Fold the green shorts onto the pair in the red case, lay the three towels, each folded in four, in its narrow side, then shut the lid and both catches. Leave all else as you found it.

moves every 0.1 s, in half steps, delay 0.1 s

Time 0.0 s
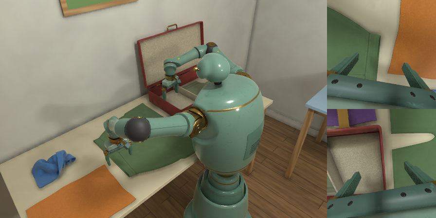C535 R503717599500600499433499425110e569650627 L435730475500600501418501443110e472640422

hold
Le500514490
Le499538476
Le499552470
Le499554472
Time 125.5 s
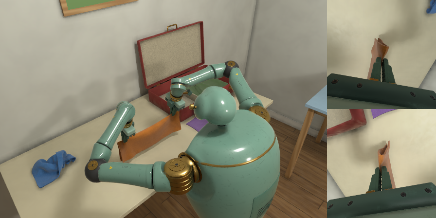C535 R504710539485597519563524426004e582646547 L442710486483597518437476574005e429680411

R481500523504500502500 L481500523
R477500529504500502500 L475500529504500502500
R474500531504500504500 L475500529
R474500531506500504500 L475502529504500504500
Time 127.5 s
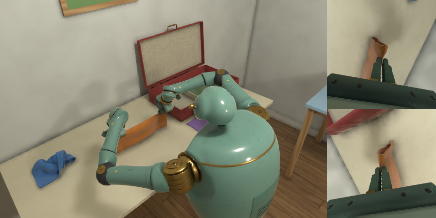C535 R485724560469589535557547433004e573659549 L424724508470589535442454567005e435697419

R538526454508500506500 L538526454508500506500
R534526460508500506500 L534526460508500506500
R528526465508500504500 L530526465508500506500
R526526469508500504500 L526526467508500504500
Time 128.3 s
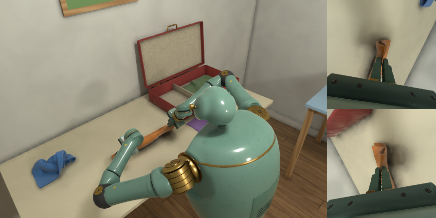C535 R499736544461581544552559438004e579662551 L437735492461580545447441561005e435706400

R519522477506500506500e500522502 L521522475506502504500
R513514485504500502500 L519522477506500504500
R506504492 L517520479504500504500
L511512487
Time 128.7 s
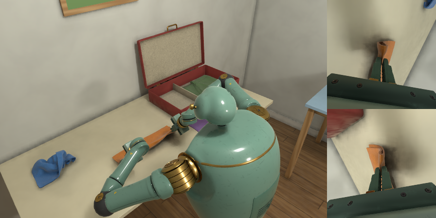C535 R503741540459578548550563441004e579667552 L442741486459577549450436558005e436709394

hold
hold
L500498500502500500500
R500500500
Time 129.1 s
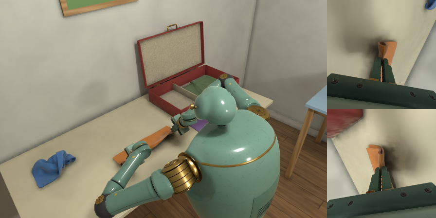C535 R503741539459578548551563441004e579667552 L443742485458576549451435558005e437710393

hold
L500500500
hold
hold
R502498500
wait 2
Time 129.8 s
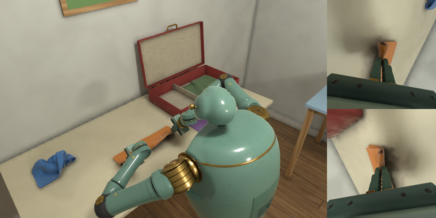C535 R503741539459578548551563441004e579667552 L443742485458576550451435558005e437710392

hold
R504504496500500500500 L504504496
R508510490498500498500 L506508492
R511516487496500496500 L509510488
R511518485494500496500e506516504 L511514487
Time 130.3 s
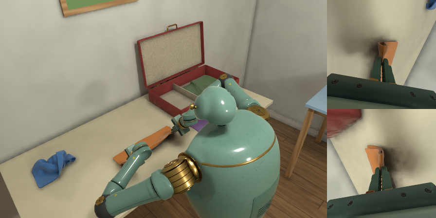C535 R504742539460579547551562440004e579668552 L444743484458576550451435558005e437711392

R513518485492500496500e512528505 L513516487498500500500
R515520483492500494500 L513516485
R515522481492500494500 L513516485
R515522481492500494500 L513516483
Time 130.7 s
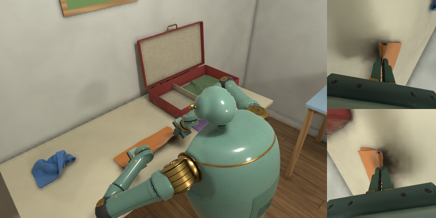C535 R507746535463583543554556437004e580673552 L446747481458576549451435558005e438712389

R515520483492500496500 L513516485
R515518485494500496500 L513514489
R513514487494500494500 L510512491
R509512488 L506510490
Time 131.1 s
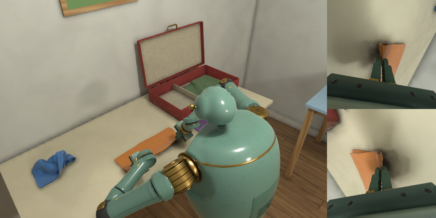C535 R510751532466586539556551434004e581675553 L449750478458576549451435558005e439713387

R504506494498500498500
R502502498 L502502498
hold
hold
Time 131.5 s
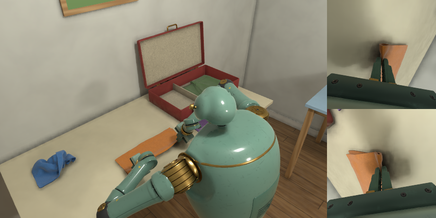C535 R512753530468587537557549434004e581676552 L450752477458576549450435558005e439714386

R500498500500500500524 L500498500500500500523
hold
hold
hold
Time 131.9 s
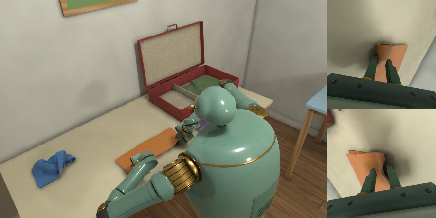C535 R512753530468587537557549434028e581676552 L450752477458576549450435558028e439714386

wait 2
R502498498 L500498498498500500500
R504490494500496498500 L504494496496498498500
R508482490500492494500 L508490492496498494500
R511478489498490494500 L510488491494498494500
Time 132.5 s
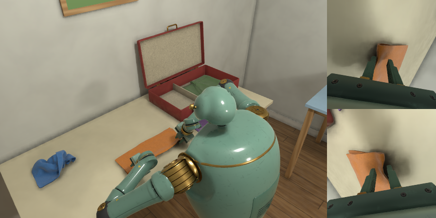C535 R512752530469588537558548434028e581676552 L450751477458577548450437559028e439714387

R511474489498488494500 L511486489492498492500
R513472489500488492500 L513484489492498492500
R511472489500488490500 L511482489491496490500
R507474488498486490500e500468498 L509482488491496490500
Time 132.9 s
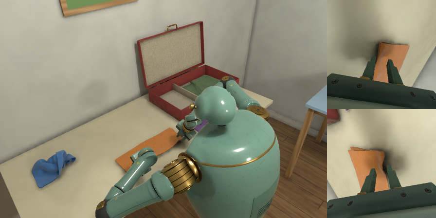C535 R515746527471590533567544440028e582670553 L453748474463583542444444561028e438712389

R504476492498484490503 L506482490491496490500
R500480494499478488500 L502478492491494490500
R496484494498472490500 L498478494491494490503
R492484494498470490500 L494478494493492490500
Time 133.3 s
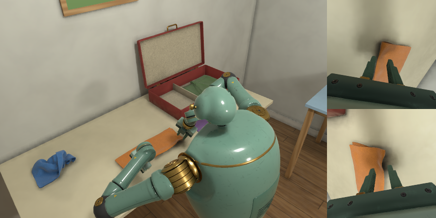C535 R515741525473592529577539449031e583665552 L454744472468588536439452562028e436709391

R490484494498468490504 L492476494494488492503
R486484493497468490500 L490474492494488492500
R484484491497468490503 L491474490493490490500
R481484489499466488500 L487474485493488490500
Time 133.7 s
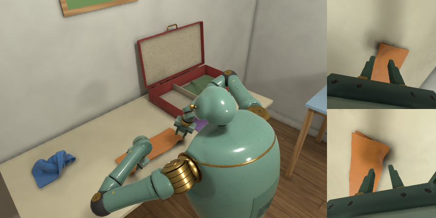C535 R513738524475594521590531469035e583662552 L453739470472591529431460560033e434704392

R479486489499466488503 L485472483493488490505
R475486489497466488500 L481472483493488490500
R471486489497466490500e473480489 L479474483493488490500
R467486488498466490500e467480486 L479474479493488490500
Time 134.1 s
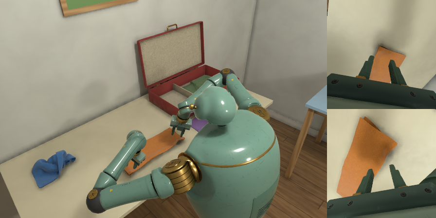C535 R507734521479597513598521497041e577657549 L449732467478595521422470554038e431696391

R465488488498466490505 L477474477495490490504
R461490488497468490500 L473474479494490492500
R458492490497470490500 L473474479492488492500
R458492492498470490500 L473476477492488492500
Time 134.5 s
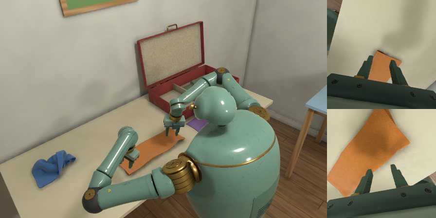C535 R500732519484598507597514519046e570656547 L444727462483597516416477550042e430691387

R456492492498470490504 L473476477494490492504
R454494492498472492500 L473476479494492492500
R452496492498472492500 L471478479494492492500
R454496494498474492500 L471480479494492494500
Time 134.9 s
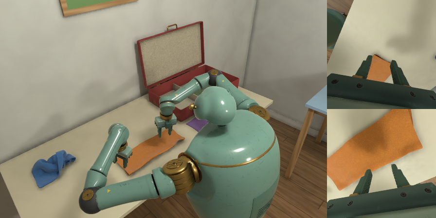C535 R490731517491600503591507540050e560655542 L438722457489599510411486544046e430686384

R456496496498476494504 L473482479494490494500
R458498496500478494500 L475482481496492494500
R460498498500482494500 L477484483496494494503
R462498498500484496500 L479484485496494496500
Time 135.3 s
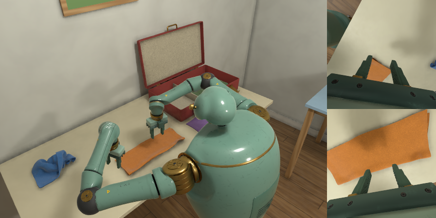C535 R480730515497600500582503557054e550657535 L432718453494600506408492538046e430683380

R468498498498486496500 L481486487496494496500
R480498499500490498500
L498498496
hold
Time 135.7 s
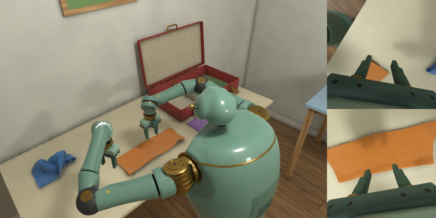C535 R474730515500600500576500565054e543658529 L428715450497600504406496535049e430681379

R502500500 L500498500
R500502500500500500503
R496512500 L500500500
R494522500
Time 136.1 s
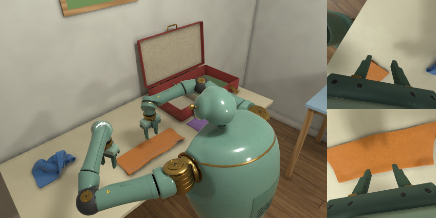C535 R473730515500600500576500565055e543659529 L428715450497600504406496535049e430681379

R492532500
R490538500
R490542500
R492544500500498500503
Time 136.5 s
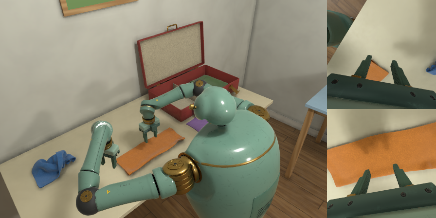C535 R472737515500600500576500565057e541663528 L428715450497600503406496535049e430681379

R496544502
R498544500
R500542498
R500538500
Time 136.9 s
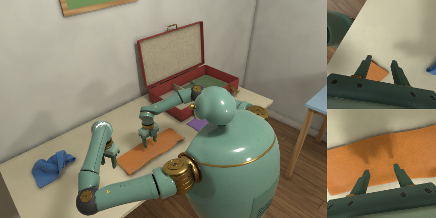C535 R470747515500600499575500566060e538670527 L428715450497600504406496535049e430681379

R500530500
R500522500
R500512500
hold
